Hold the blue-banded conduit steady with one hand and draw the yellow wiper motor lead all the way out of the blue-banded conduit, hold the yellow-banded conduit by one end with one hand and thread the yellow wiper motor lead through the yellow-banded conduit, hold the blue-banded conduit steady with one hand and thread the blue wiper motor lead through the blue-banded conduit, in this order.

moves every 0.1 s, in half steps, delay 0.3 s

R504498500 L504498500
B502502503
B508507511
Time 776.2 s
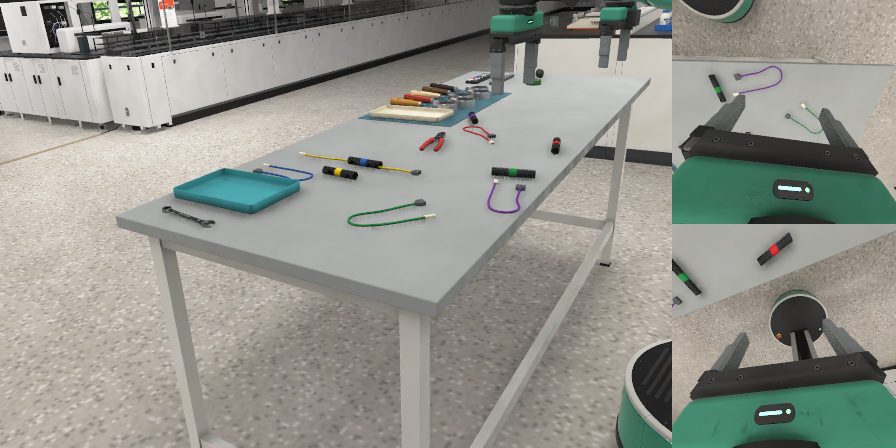C523 R668556618500600500569501572110e726516689 L582551526500600499431499427110e639510454

B516514522
L496502498 B524521533
B531528544
R498500498 B537534553
B542539561
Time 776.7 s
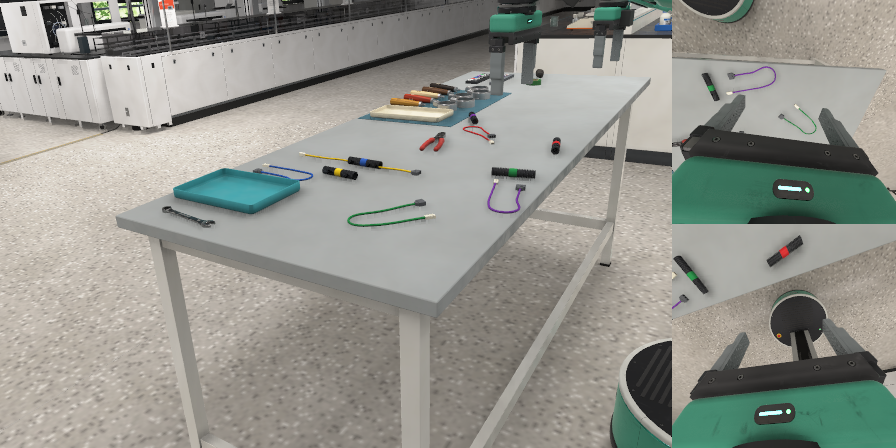C523 R657556613499600499565501576110e711516687 L577551517499600499436499423110e637510448

B545543567
B549547572
B551549575
B551549576
B550549575
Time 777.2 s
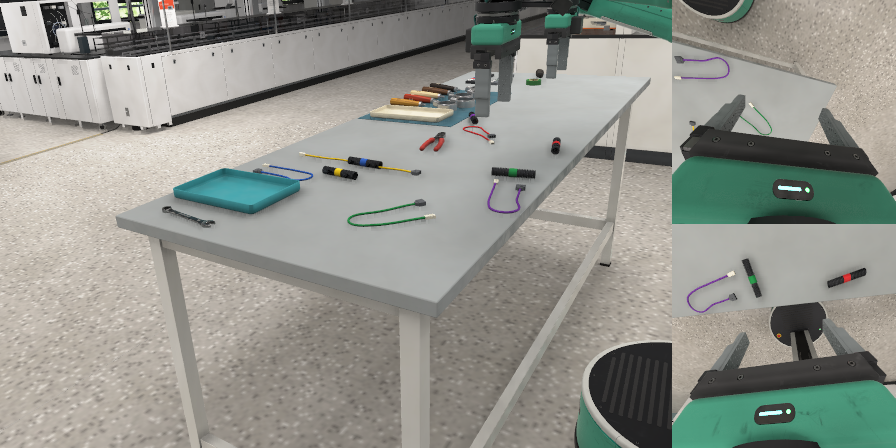C523 R617556589500600499547501589110e653516672 L560551477500600499454499411110e634510423

B549547572
B546544568
B542539562
B537534554
B531528544
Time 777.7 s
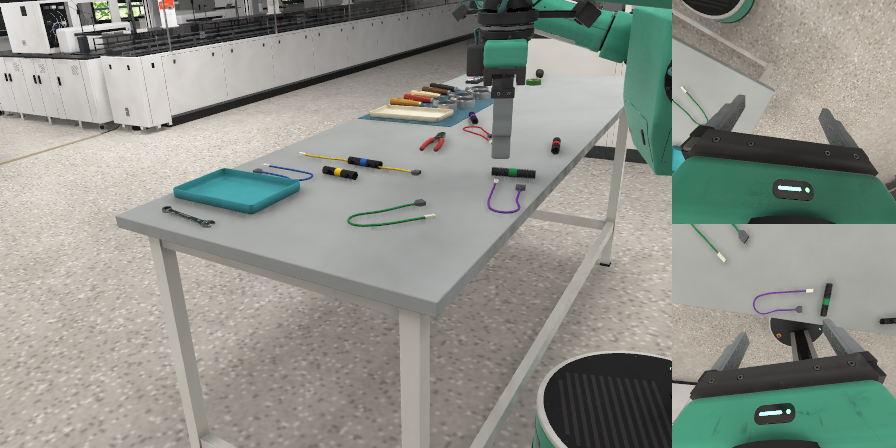C523 R578556548500600500522500598110e591516639 L552552425500600500479500402110e639510393

B524522534
B517515523
B509507512
hold
hold
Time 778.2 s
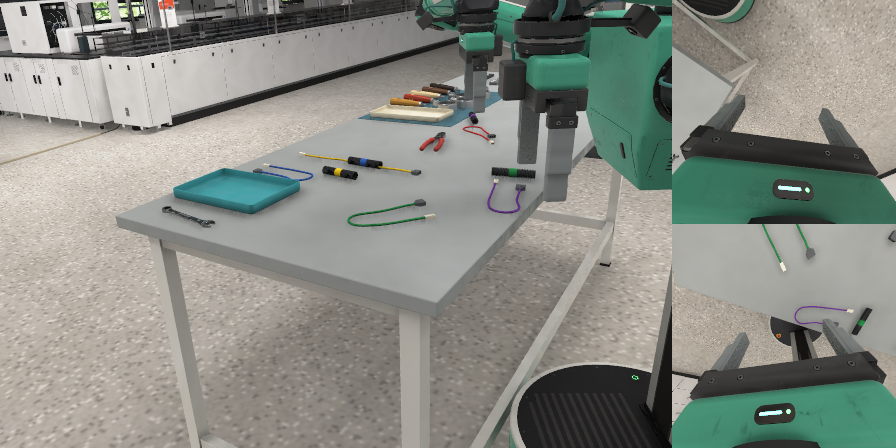C523 R561556521500600500507500600110e561516614 L554551396500600500494500400110e644510377

hold
hold
hold
hold
hold
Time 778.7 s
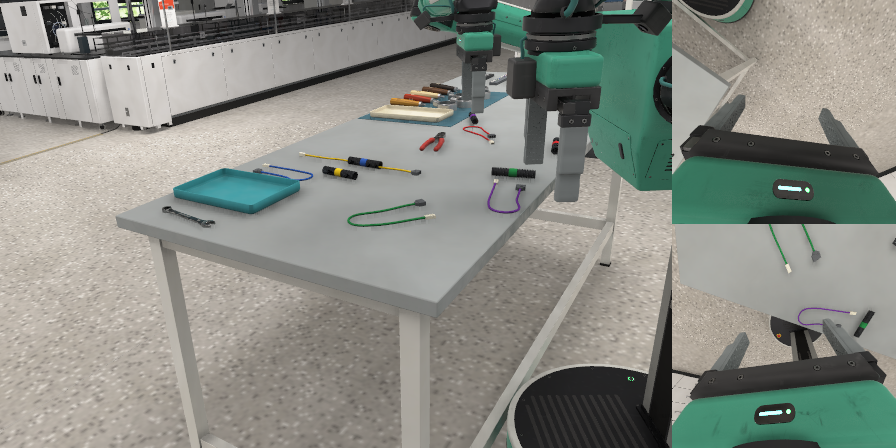C523 R561556521500600499506501600110e560516612 L554551395500600499494499400110e644510377

R483514543498506496460 L504496504500500500460
R462530579497512492460 L504498502500500500460
R450538601495514490460 L502498504500500500460
R452536601495514490460 L502496504500500500460
R455536597497514490473 L502498500500500500460
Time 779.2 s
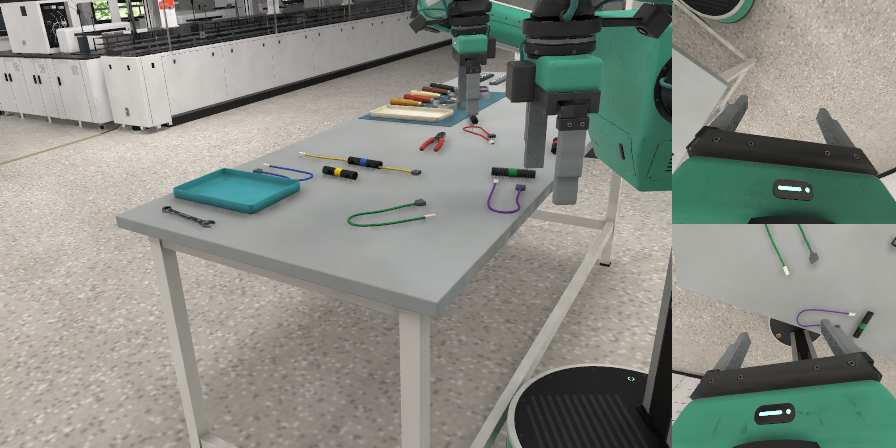C523 R557559528503600499511501599083e560520621 L554551395500600500494500400081e644510377

R455536595497516490500 L504498498500500500460
R453538597497516490500e532538577 L504498500500500500468
R453538599497514490500e533530567
R453538599497514490500
R453536597497514490500
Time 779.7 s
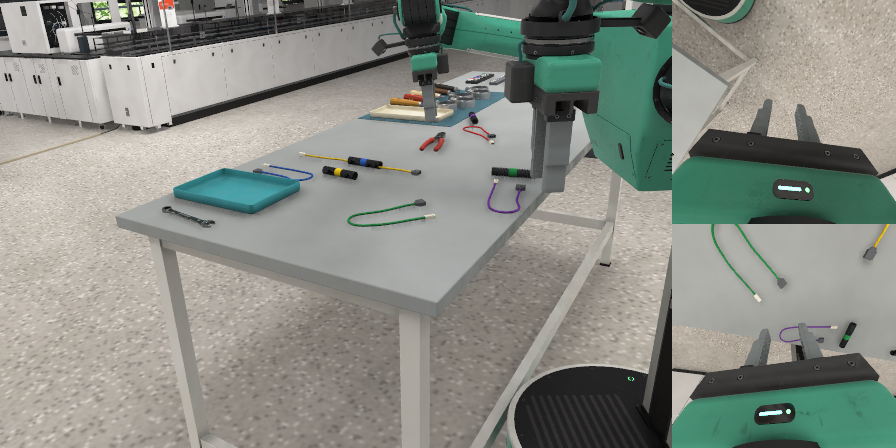C523 R544569553512599493524504597042e567532643 L554551395500600500494500400024e644510376

R453536597497516490500
R453536597499516492500
R453538597497514492500
R453538595497514490500
R453538597497514490500e520518524
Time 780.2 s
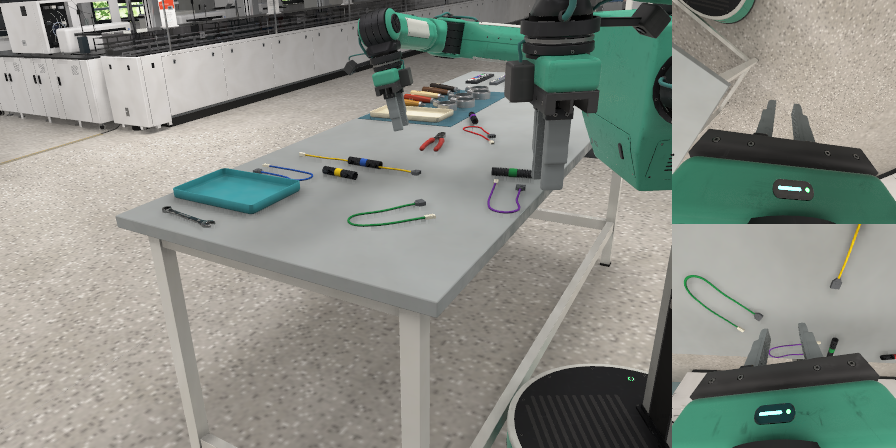C523 R531579579520597488537504593042e576540658 L554551395500600500494500400024e644510376

R453536597497514490500
R453536597497516492500
R453538595497514492500
R453538597497514490500
R453536597497514490500
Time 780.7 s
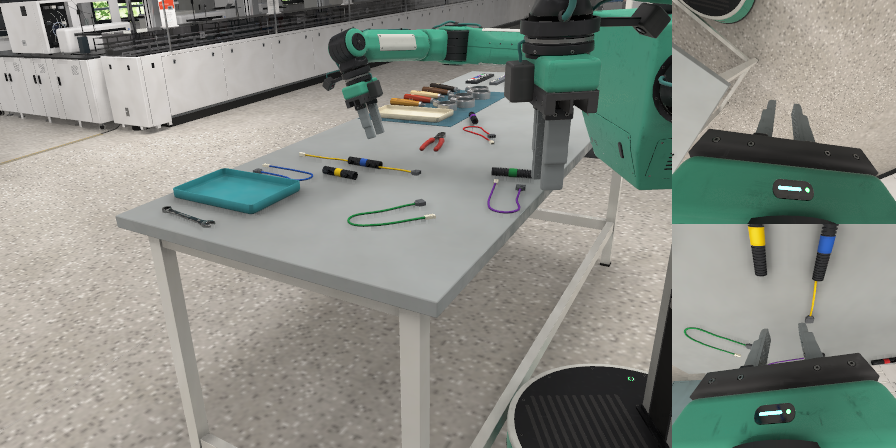C523 R519589604527594481549503587042e581546664 L554551395500600500494500400024e644510376

R453536595499514490500
R457534587499514492500e478506476
R472522556
R490506521500504500500
hold
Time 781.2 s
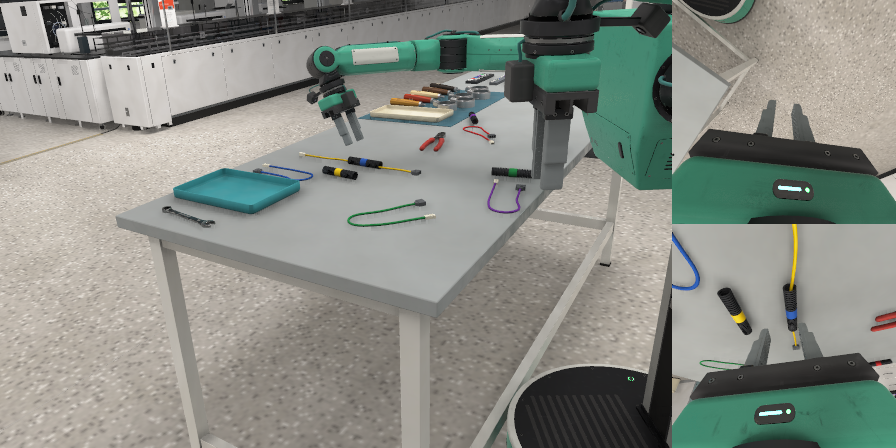C523 R506600628533591474560500580042e579550662 L554551395500600500494500400024e644510376

hold
R502498500
hold
hold
L506498502
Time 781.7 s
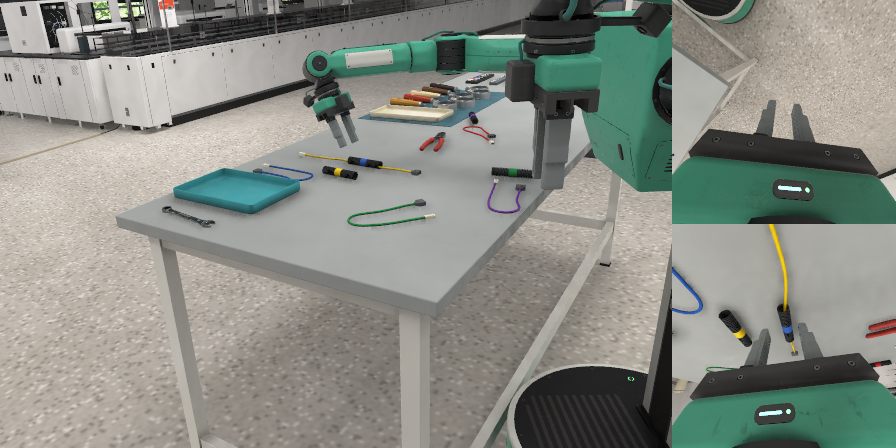C523 R505600631533591474561500579042e579550661 L554551395500600500494500400024e644510377

hold
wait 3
L502498500500500502500
L500500502
L498502502500498506500
L494504504501498508500
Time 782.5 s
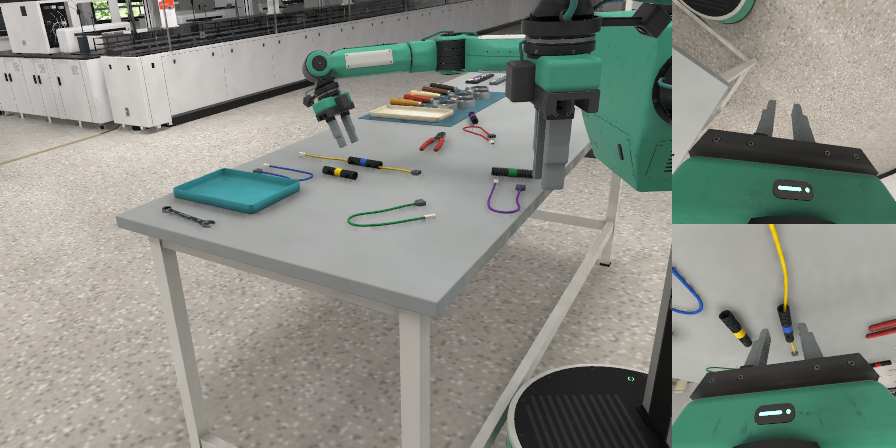C523 R505600631533591474561500579042e579550661 L554551395500600500494500400024e645511376

L490506505503498510500
L485508507505498514500
L481508509505498516500
L477510512505496518500
L471510516506496523500
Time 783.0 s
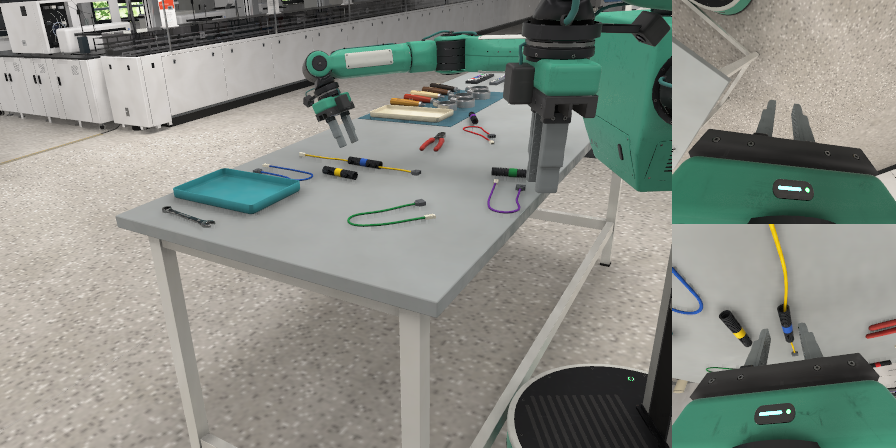C523 R505600631533591474561500579042e579550661 L552553396494600501496501400024e645515375

L466510522508498527500
L460508527510498529500e491556485
L451506535510500533500e483560487
L437506543511502539500e477568488
L422508554509506545500e465574491
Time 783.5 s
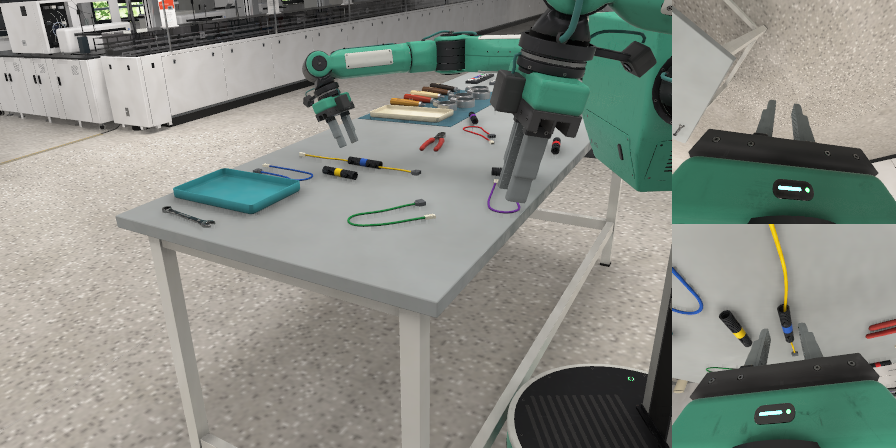C523 R505600631533591474561500579042e579550661 L544556400474596507497506400024e645525372

L409510561504510550500e458576493
L405516563498516554500
L407526563490522553500
L415534564482528555500
L425540569476532554500e459560507
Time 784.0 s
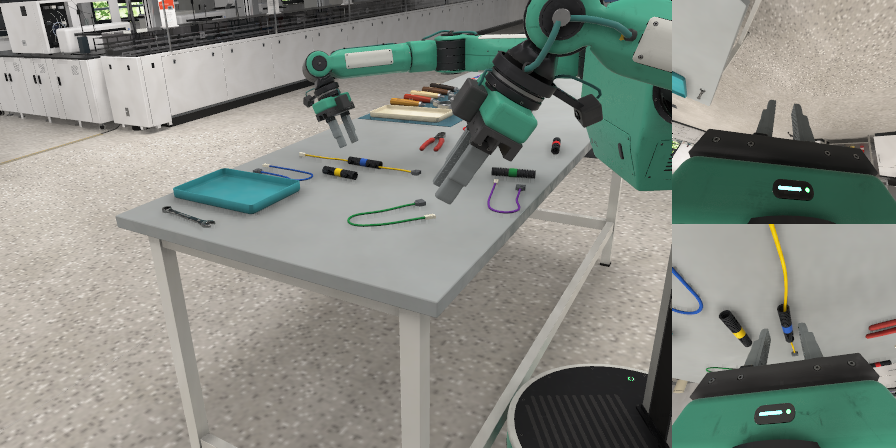C523 R505600631533591474561500579042e579549661 L524558413441579515488511401024e638542370

L436544574470536554500e469556506
L450544585470540556500e465558511
L463544598472542558500e465566515
L474536610476542558500e462574519
L481524621481542561500e454580527
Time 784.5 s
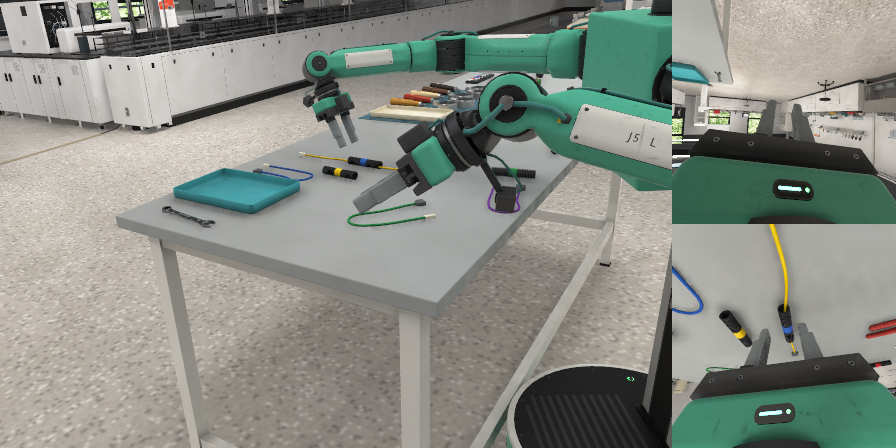C523 R505600631533591474561500579042e579550661 L503568431416549524462480410024e628557371

L480508631489542561500e443588536
L480494641498540558500e426590549
L477482645502538552500
L481474651505538546500
L486468657505540542500e398560579
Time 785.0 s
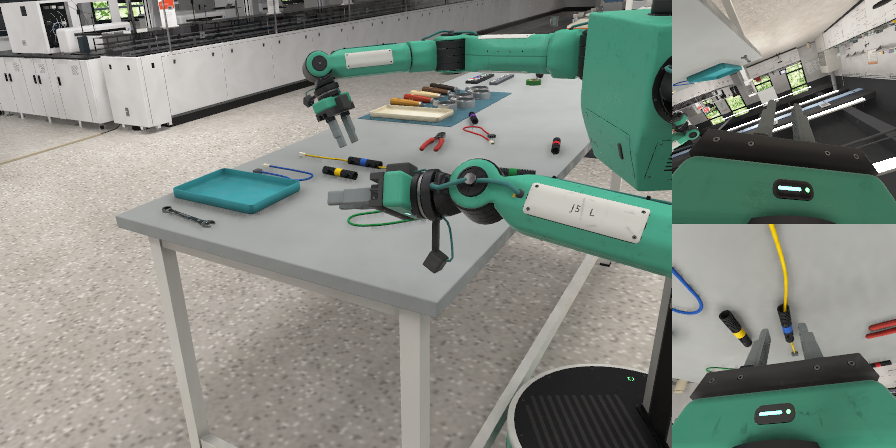C523 R505600631533591474561500579042e579549661 L496574462415508552453444432024e616577379

L498466668501542540500e393544586
L513470679497546538500e391530594
L530476687491548537500e392518602
L546484692487550535500e396506607
L560492693481552535500e400492611
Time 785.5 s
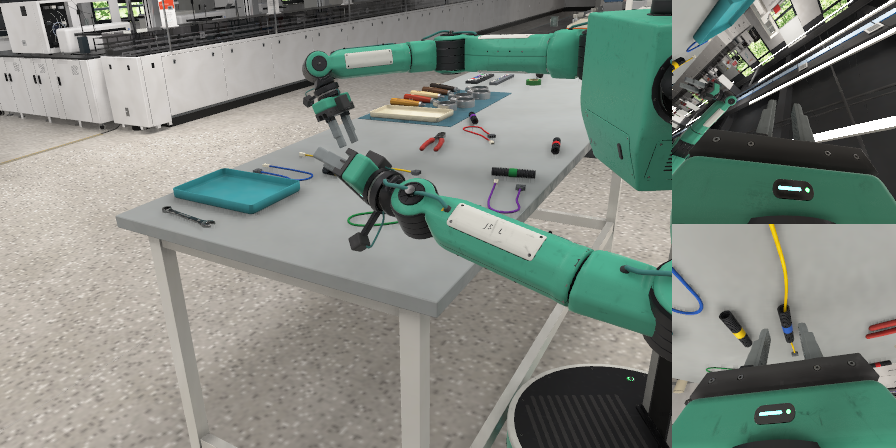C523 R505600631533591474561500579042e579549661 L493567504443478579456427447024e590592400

L572502690475552534500e405480615
L581512680469552536500e413468618
L588526667463550535500e421460619
L589536653459548535500e429452619
L588546639457544535500e439446618
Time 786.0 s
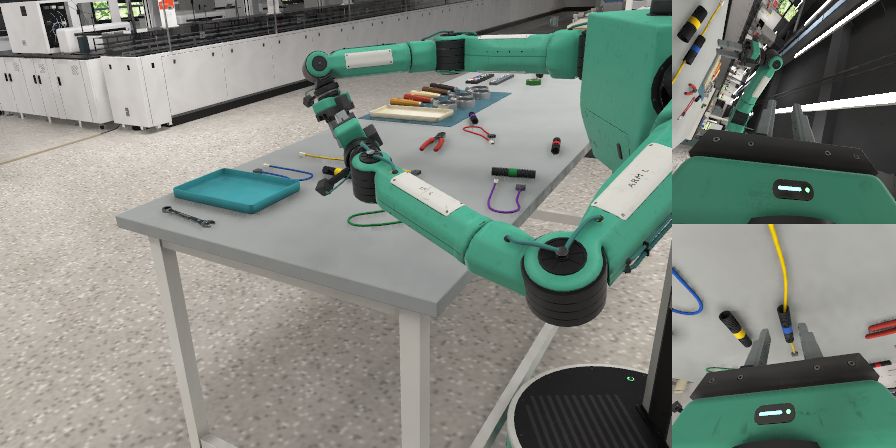C523 R505601631533591474561500579042e579549661 L508566553492481598465409479024e566590428

L583552620453542537500e449440617
L575558602451538537500e459438615
L564562585449532536500e470438610
L553562568449528538500e478436605
L540558553449524538500e484432603
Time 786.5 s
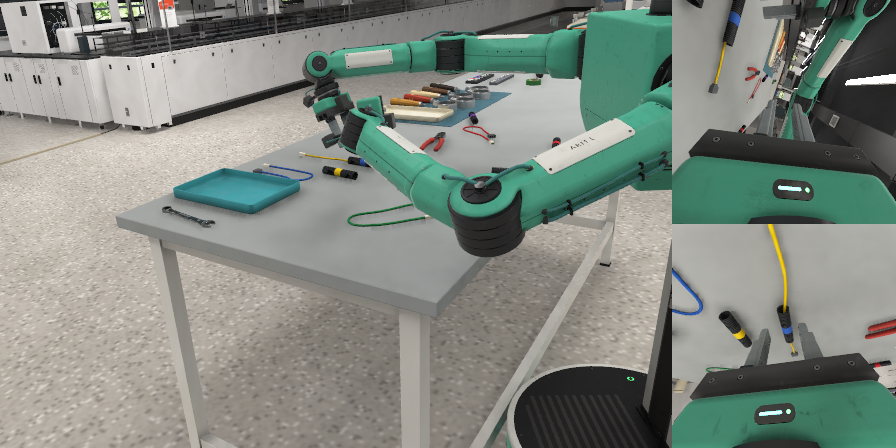C523 R505601631533591474561500579042e579549661 L530578590533522592497403524024e551576458

L527554542451520539500e493434600
L516548531453516539500e501442590
L509540521455512539500e506446585
L499530514459508537500e510450577
Re493506491 L493522510461506535500e513452575
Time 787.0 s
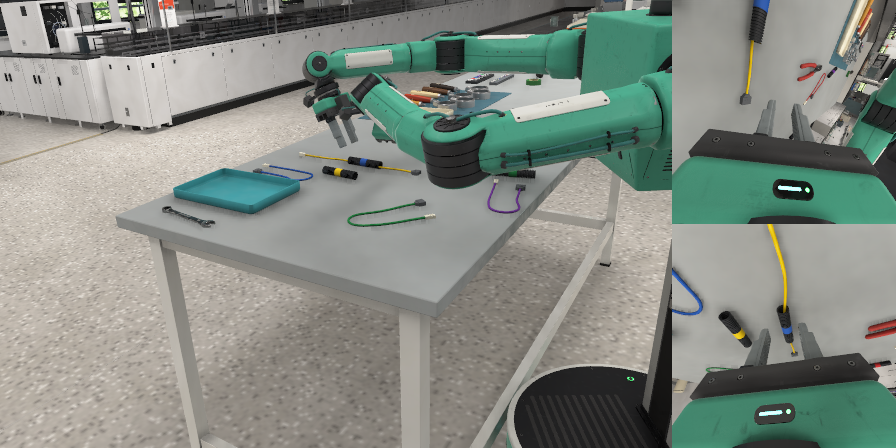C523 R505601631533591474561501579042e579549661 L540594605535570563536428560024e548559483

L489514507465504534500e515454569
L488510503468502532500e515464563
L484500501474502530500e516470553
L486496501478500526500e519472547
L488498499480500523500e517480539
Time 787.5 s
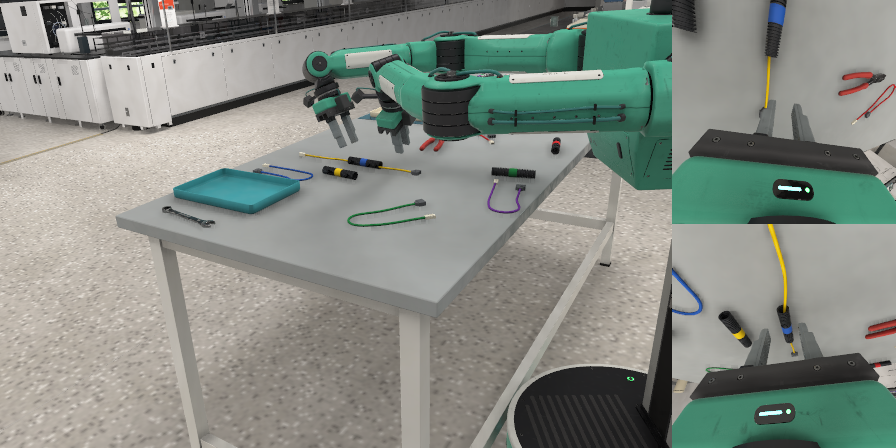C523 R505601631533591474561500579042e579550661 L538601609512594532557467575024e551547501

L490494499482500521500e516486533
L490490499487498517500
L496496498491498511500
L496496498495500508500
hold
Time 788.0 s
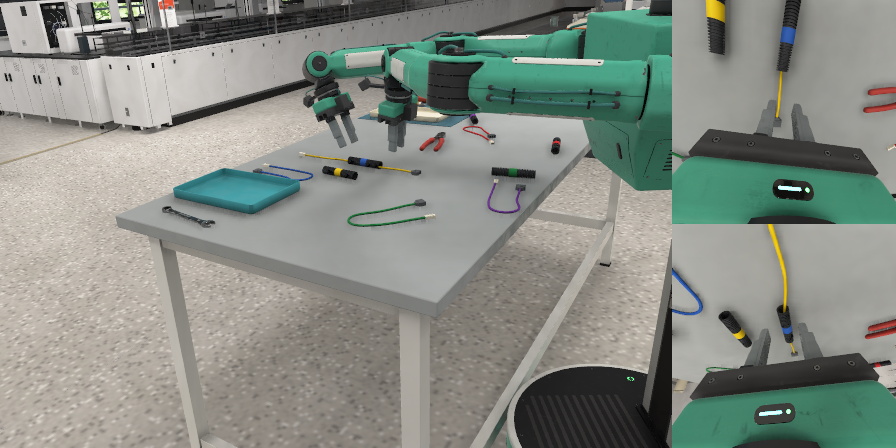C523 R505600632533591474561501579042e579549661 L534600609491599514562495579024e555541510

hold
hold
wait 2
L502496494
hold
hold
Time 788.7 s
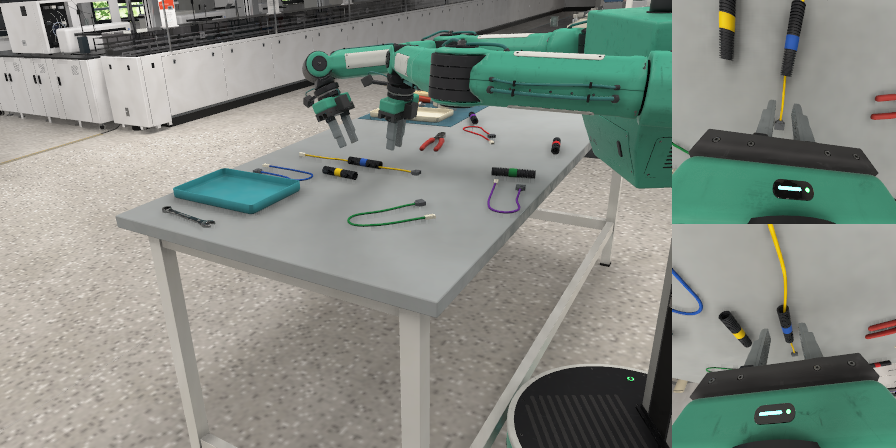C523 R505601631533591474561500579042e579549661 L533599609486598511561500579024e555540511

hold
R519524487 L502524500507494509494
R532552478 L502550500513488519500
R527562482 L502560500512486521500
R511550491 L502552500511488517500
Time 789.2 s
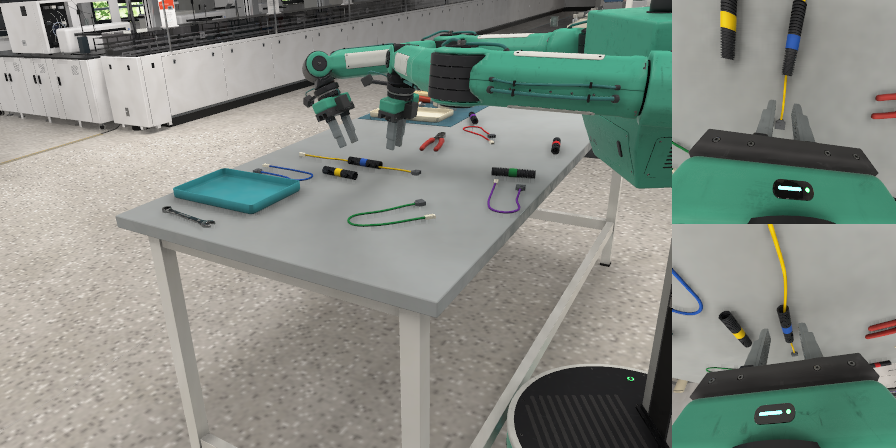C523 R506602631533591474561501579042e580550662 L533601609484598512560500580024e555540510

R504530496 L502544498507494509500
R502510498 L500534498504498504500
L500516498
R502498498
hold
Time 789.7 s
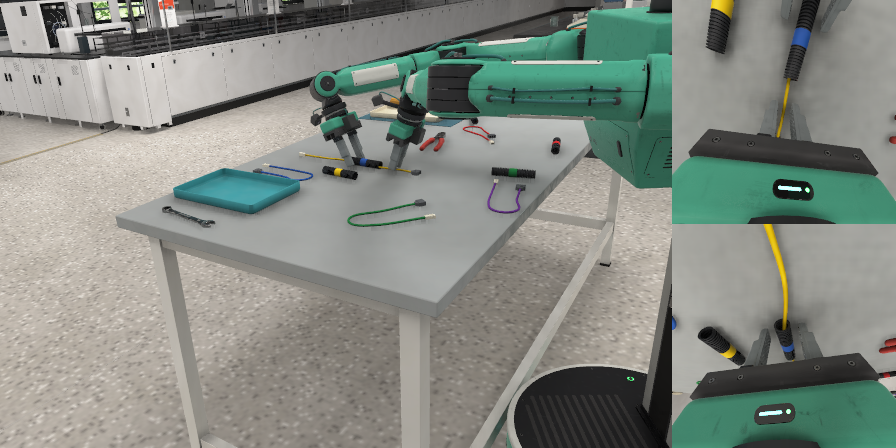C523 R509613629533591474561500579042e581555664 L533614609471594518554500584018e553546507

hold
R502498498500500500460 L502502498500500498482
R502498498500500500460
R502498498500500500465 L504500500
hold
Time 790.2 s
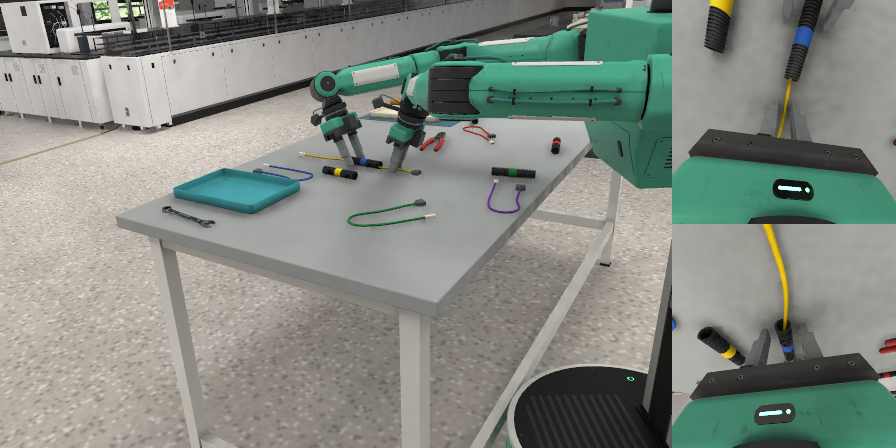C523 R509613629533591474561500579035e581555663 L532614609471594518554500584014e553546507

hold
R502498498
hold
hold
hold
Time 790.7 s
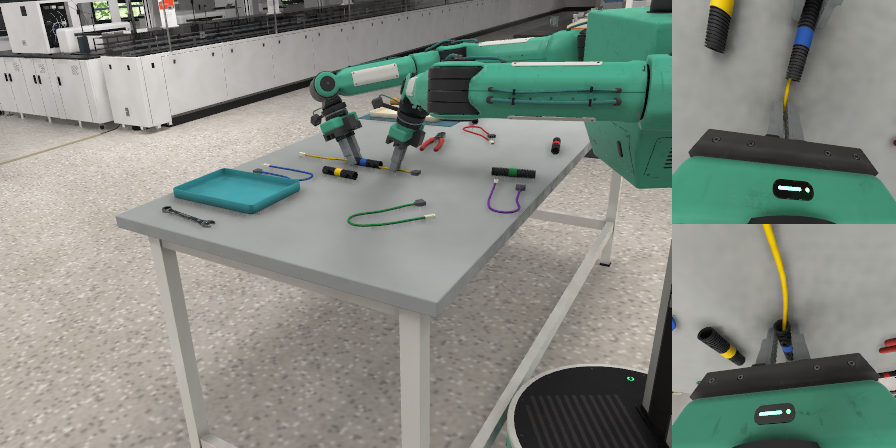C523 R509613629533591474561500579021e581555663 L532614609471594518554500584004e553546507

hold
hold
hold
R502496496
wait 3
L517492483500520500500
L531484466502538500500
R504496496 L538480449502552500500
L540486441500560500500
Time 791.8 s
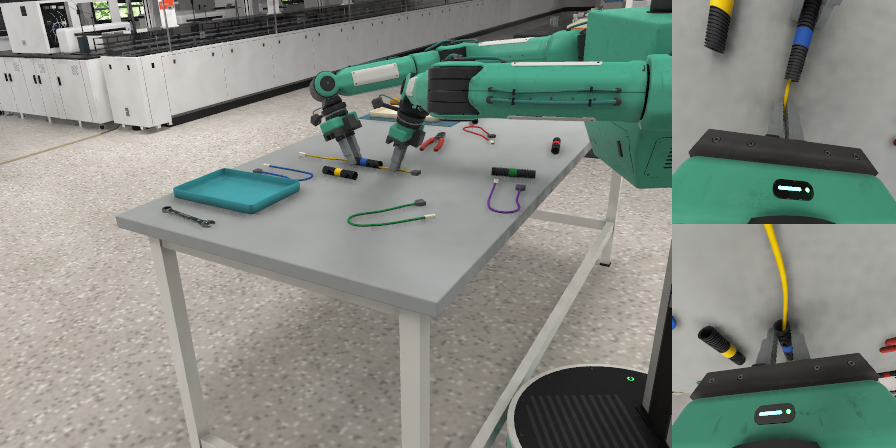C523 R509613628533591474561500579021e581555663 L534614609472594519558500582004e553545506

L538492441500564500500
L532496442500566500500
L522498443500566500500
L516498445502564500500
L510498449502564500500
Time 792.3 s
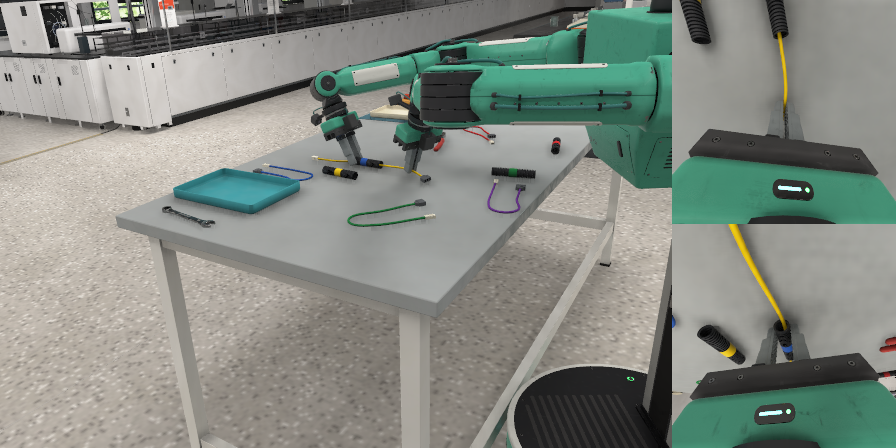C523 R509613628533591474561500579021e582555664 L543612595485594531591500542004e547545486

L506498452500564500500
L499500456500564500500
L495502458500566500500
L491508457500566500500
L491510461502560500518
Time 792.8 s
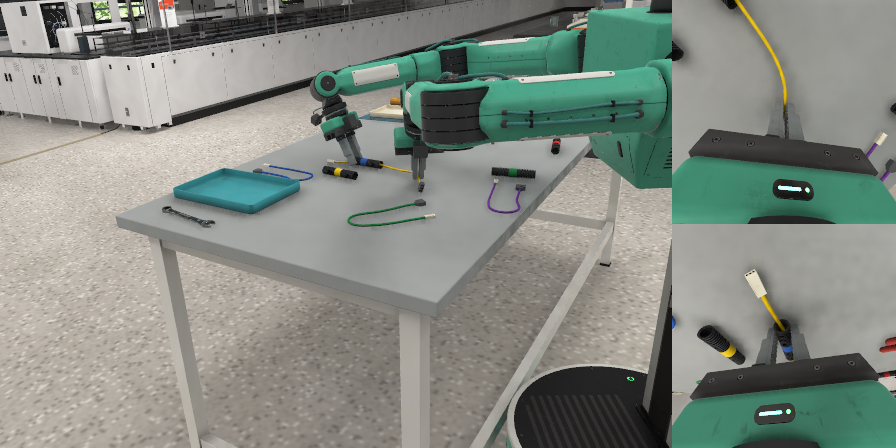C523 R509613628533591474561500579021e582555664 L545612582505594534599500485004e546549471

L494508475502538500500
hold
hold
L502494502500498500500
L497478514500482500500
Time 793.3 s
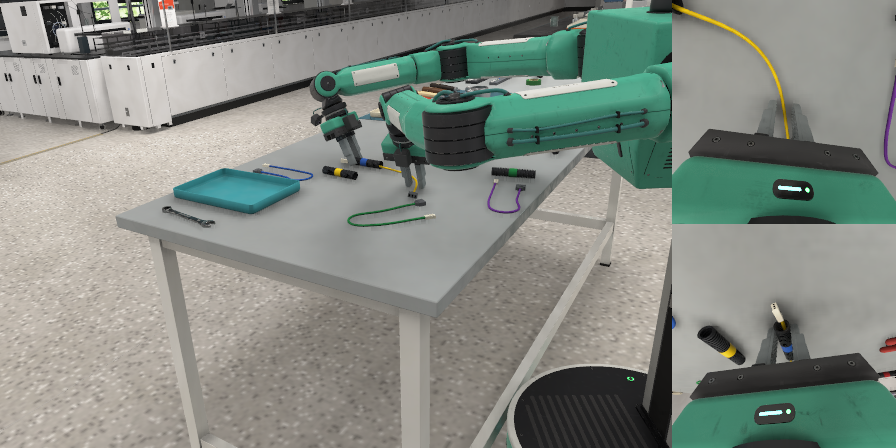C523 R509613628533591474561500579021e582555664 L543614575518594529585500447022e546554467

L492462527500464500500
L489468543498446500500
L484486553498434500500
L482498557500430500500
L482500557500428500500
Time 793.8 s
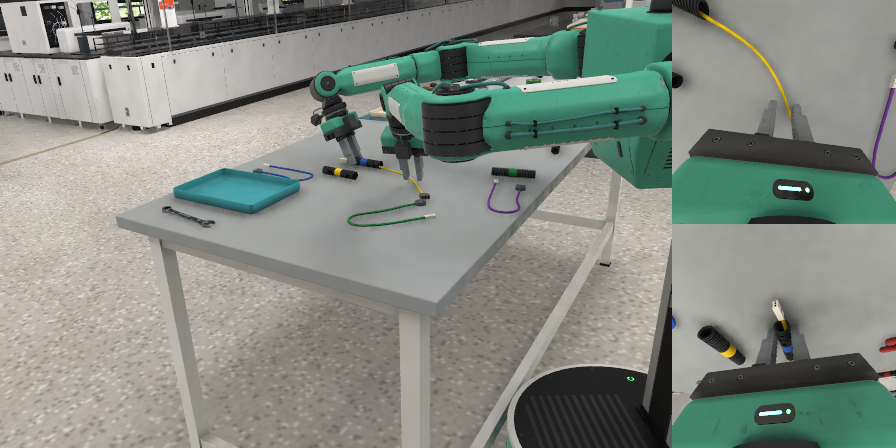C523 R509613628533591474561500579021e582555664 L541609581511594532595500468022e546549470

L484498555500428500500
L484496557500428500500
L484498557500426500500e514478577
L484498557500426500500
L484498557500428500500
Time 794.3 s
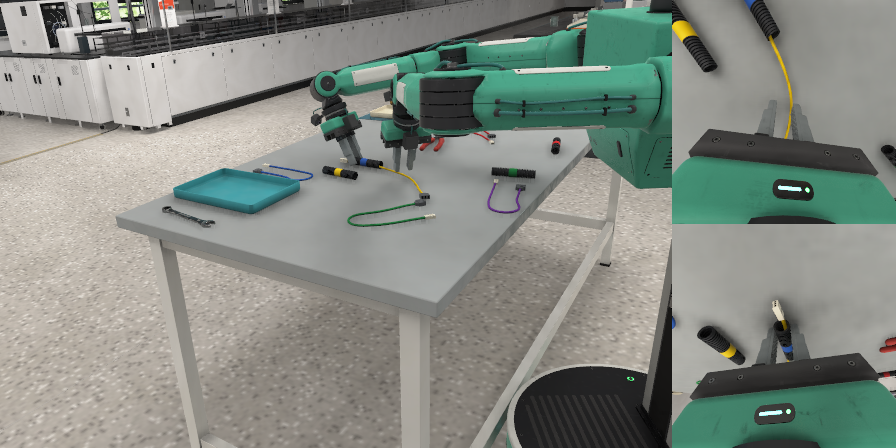C523 R509613628533591474561500579021e582555664 L536609596490594532595500531022e547544486

L484498553498432500500
L490498531500456502500
hold
L500498496
L502498496500500500500
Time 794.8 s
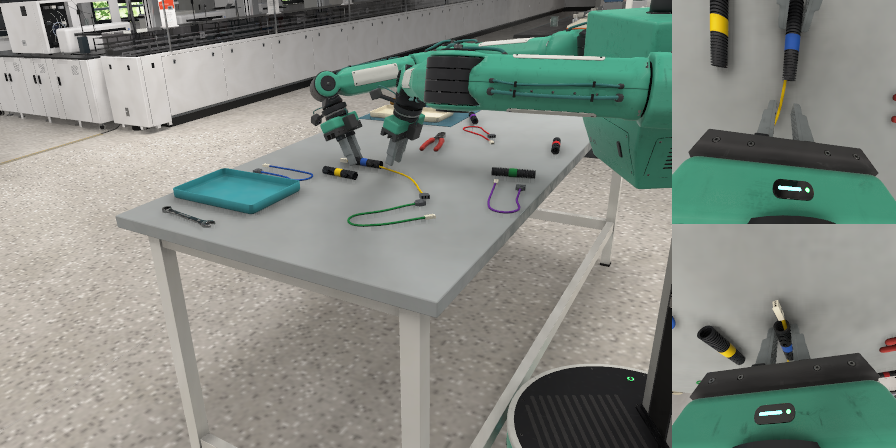C523 R509613628533591474561500579021e582555664 L532609610473594521563500578022e553541506

hold
R502498500
L498500498500504500496
L490510497500512500500
L484520497500516500500
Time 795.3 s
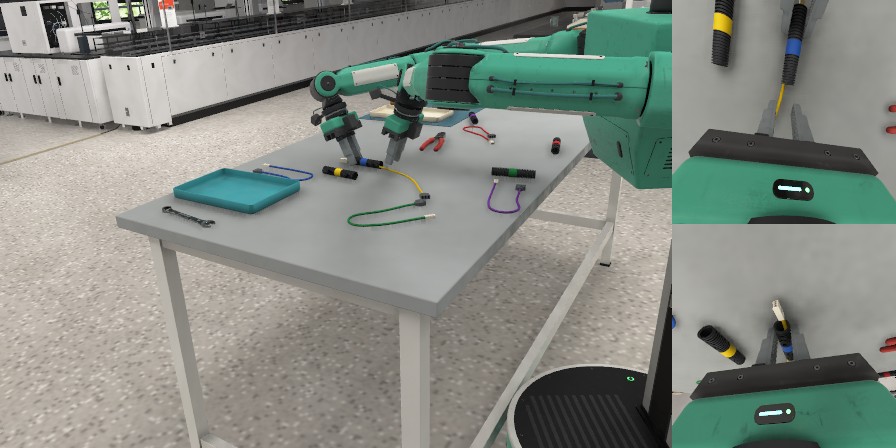C523 R509613628533591474561500579021e582555664 L531609610473594521562500579022e553540506

L488526497500512500500
L496524498
L502514500
hold
L502502498
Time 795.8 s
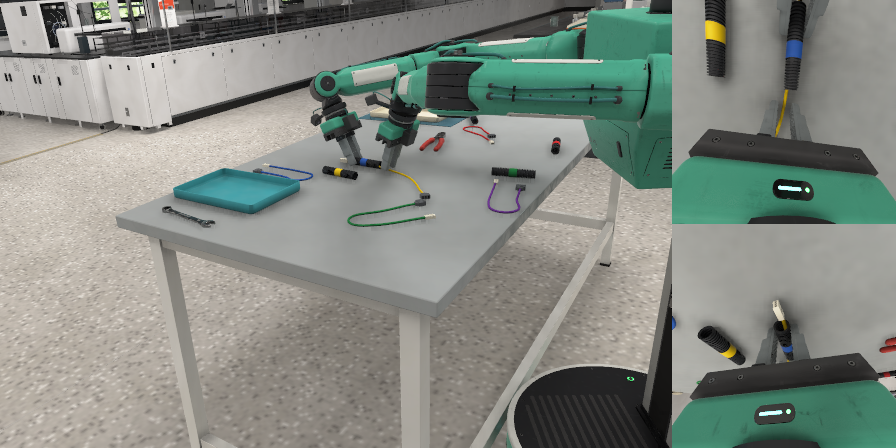C523 R509613628533591474561500579021e582555664 L529614610475594523568500573018e553544506

L502502498502500500481
hold
hold
hold
hold
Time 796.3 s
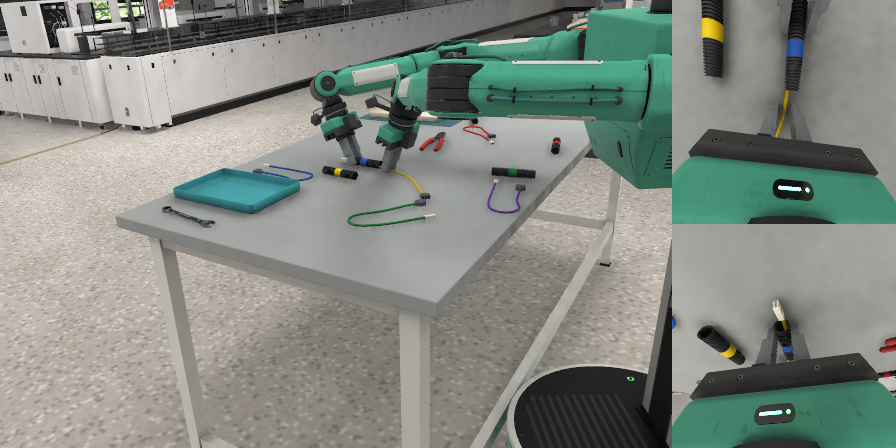C523 R509613628533591474561500579021e581556663 L528614609474594523568500573004e553545505

hold
hold
L508492501500516498500
L512484499500532498500
L513482489502530500500
L519486483502520502500
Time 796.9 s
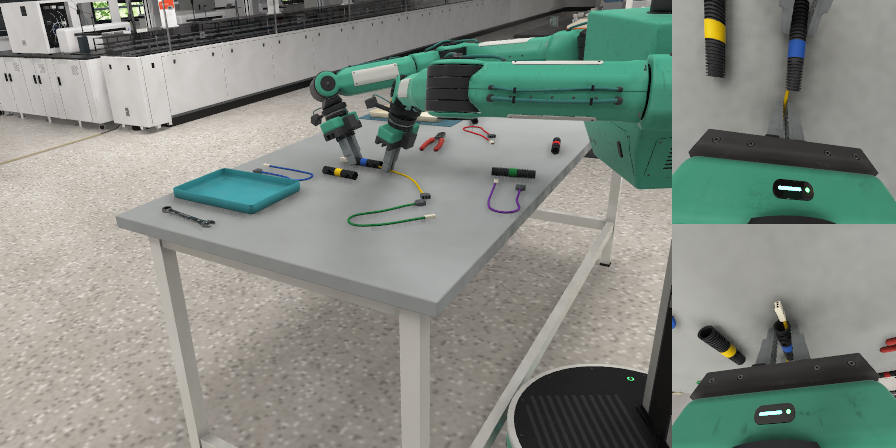C523 R509613628533591474561500579021e582556664 L528614609475594523569501572004e552545505

L526490480
L530494478500502500500
L530498478
L530498478500498498500
L521498486
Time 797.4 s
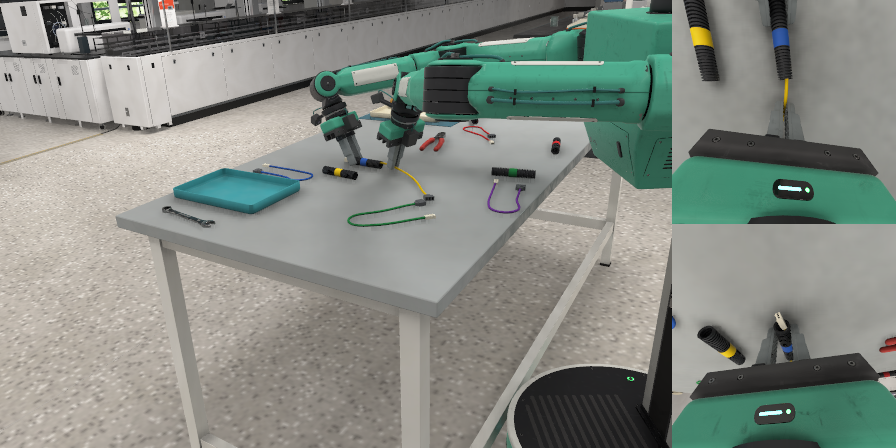C523 R509613628533591474561500579021e582555664 L533611607480594528581500558004e550543499

hold
hold
hold
hold
hold
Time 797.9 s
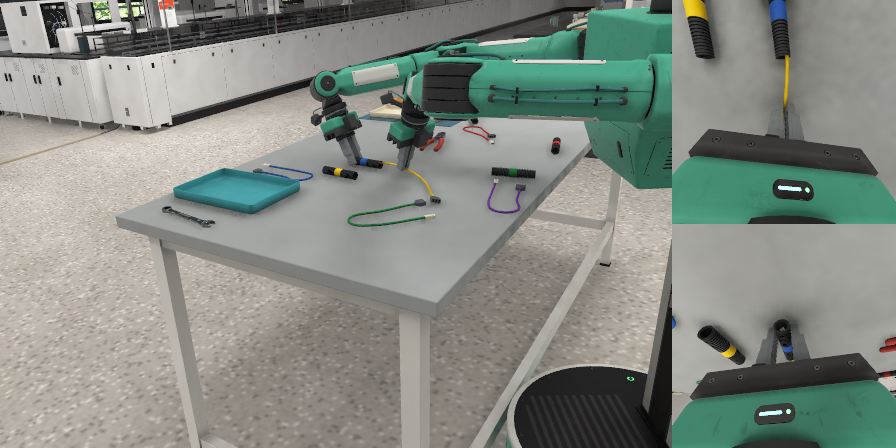C523 R509613628533591474561500579021e582555664 L537611603480594528581500559004e550543496

hold
hold
hold
R502498498500500500510
hold
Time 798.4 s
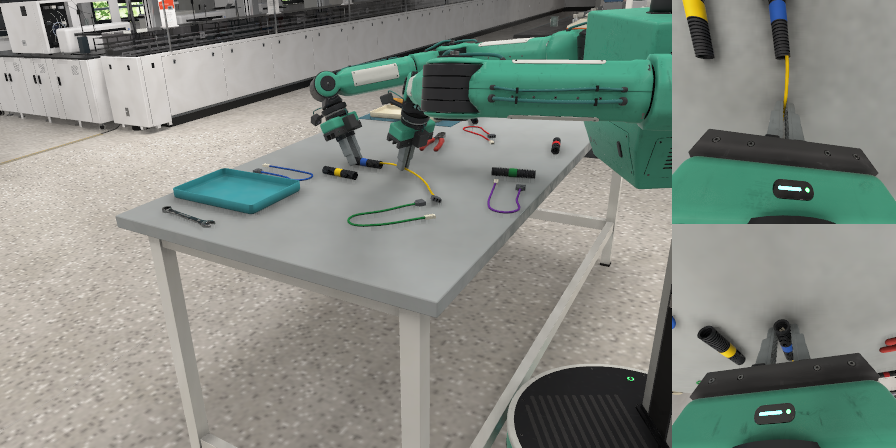C523 R509613628533591474561500579021e582555664 L537612604480594528581500559004e550543496

hold
hold
hold
R504496498
R506498500500500500470
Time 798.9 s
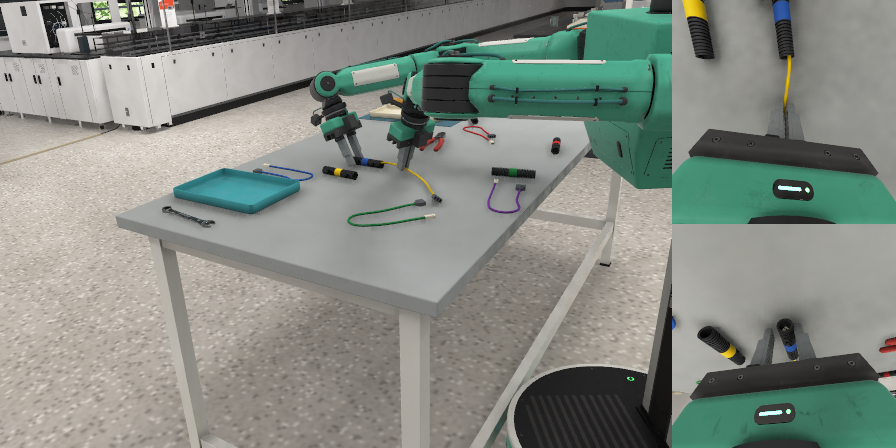C523 R509613628533590474561500579031e581556664 L537612604480594528581500559004e550543496

hold
hold
hold
hold
hold
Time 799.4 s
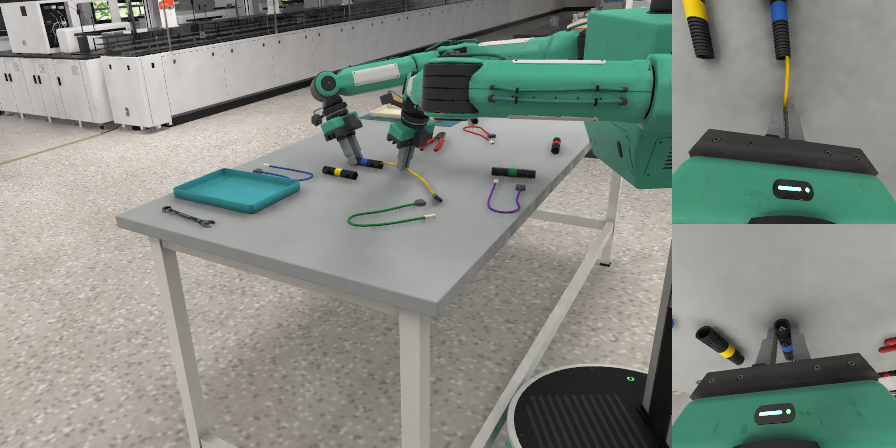C523 R510613628533590473561500579021e582556664 L537611604480594528581500559004e550543496

hold
hold
hold
hold
hold
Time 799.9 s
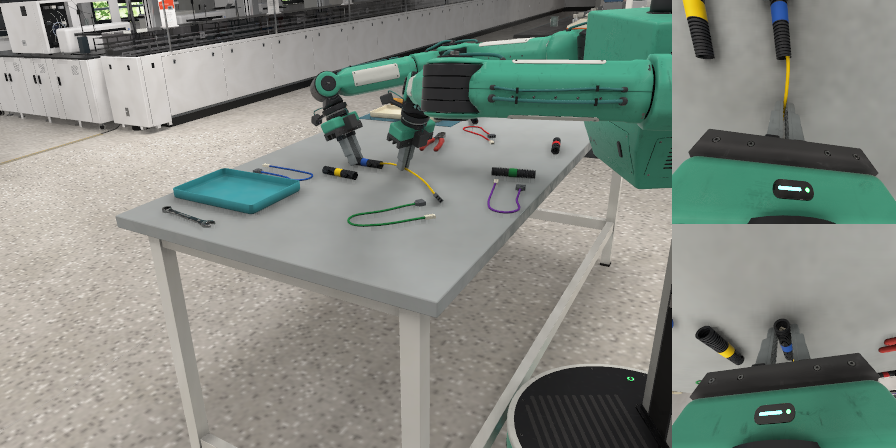C523 R510613629534590473561500579021e582556664 L537612603480594528581500559004e550543496

hold
hold
hold
hold
hold
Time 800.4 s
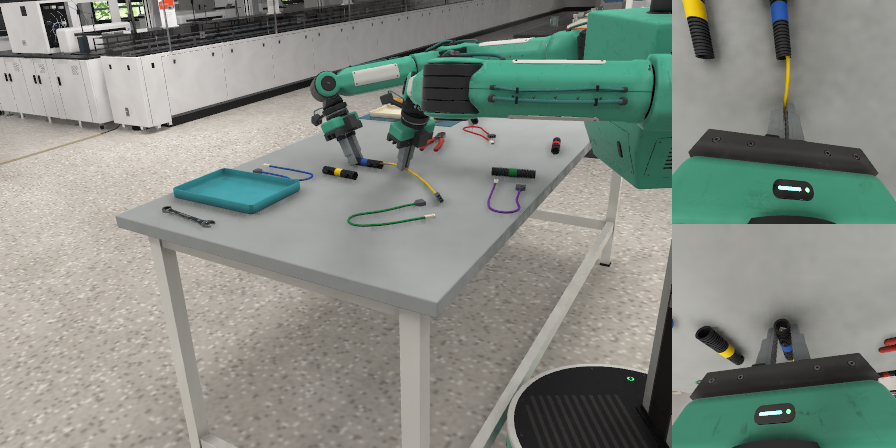C523 R510613629534590473561500579021e582556664 L537612604480594528581500559004e550543496

hold
L515498491500498500500
L527498484
L534498480500496502500
L534498480498496500500
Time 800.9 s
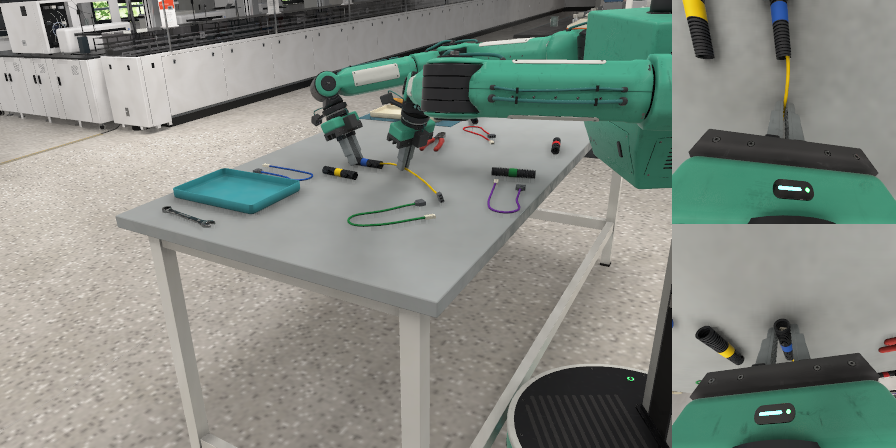C523 R510613629534590473561500579021e582556664 L537612603480594528581500559004e550542496

R500498502502500502500 L527498484
hold
hold
hold
hold
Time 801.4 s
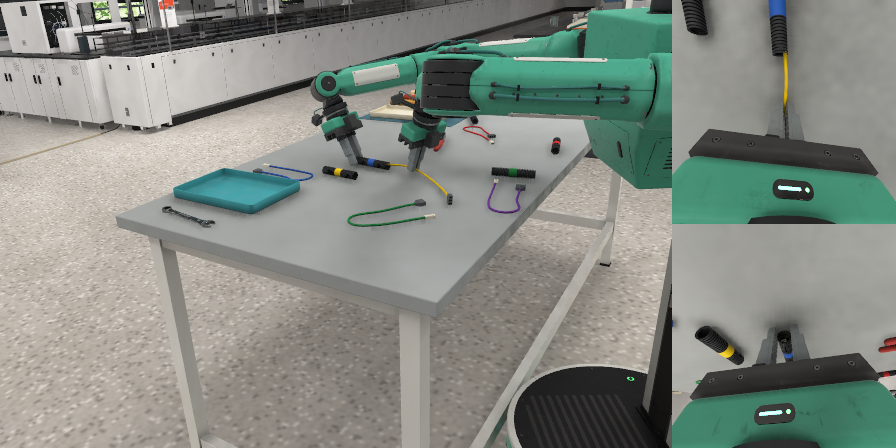C523 R510613628534590474561500579020e582556664 L544611600479594527579500561004e549541494

hold
L513498489
L524498480500502500500
L530498474
L532500474
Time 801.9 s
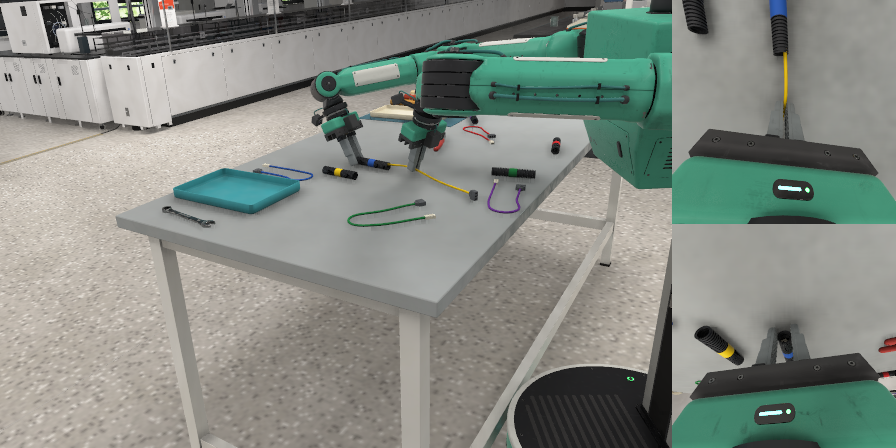C523 R510613628534590474561500579021e582556664 L544611600479594527579500561004e549541493

L517498485500502500500
R502498498
hold
L502498498
hold
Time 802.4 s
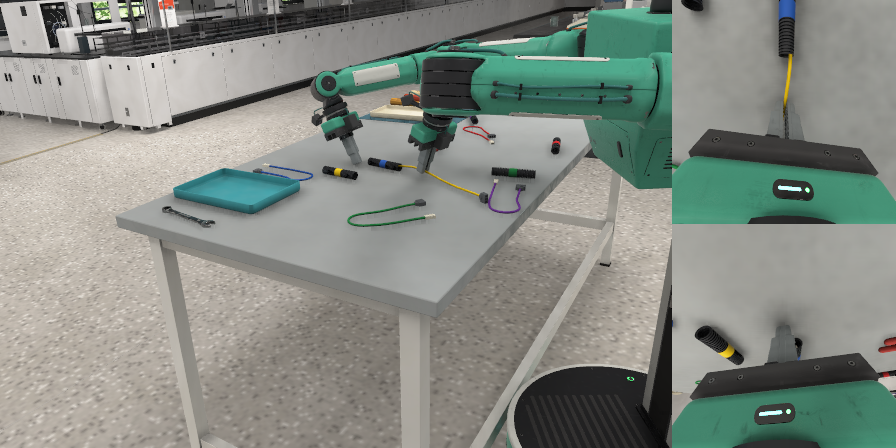C523 R510613629533591474561500579000e582556664 L549612596479594527580500560004e548540490

hold
hold
hold
hold
hold
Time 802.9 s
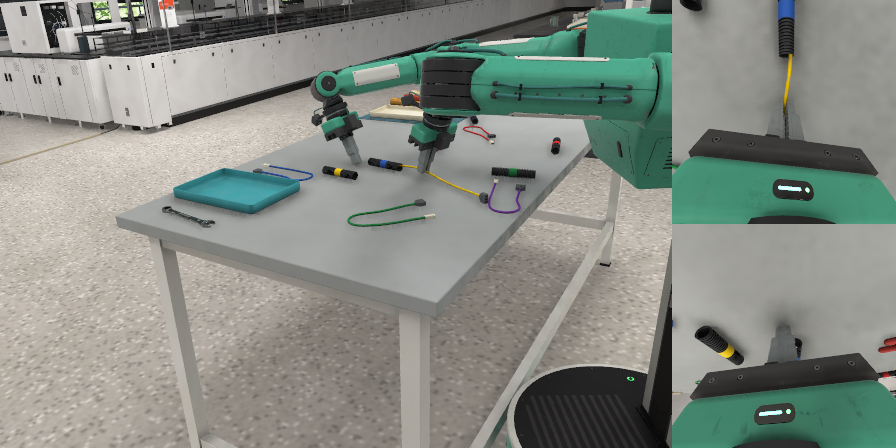C523 R510613629533591474561500579000e582556664 L549612596479594527580500560004e548540490

hold
hold
hold
hold
hold
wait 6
